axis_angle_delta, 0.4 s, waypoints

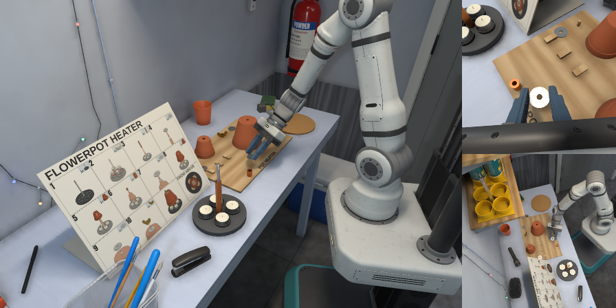R 427 -153 862, 54 39 -75, 58 -81 0, 28. Camera 366 763 1500, 12 -81 -57, -99 -15 0

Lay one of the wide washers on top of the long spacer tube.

position: 3.8 11.9 10.8; rotation: 0.01 -0.05 1.00 9.6; gripper: 1.8
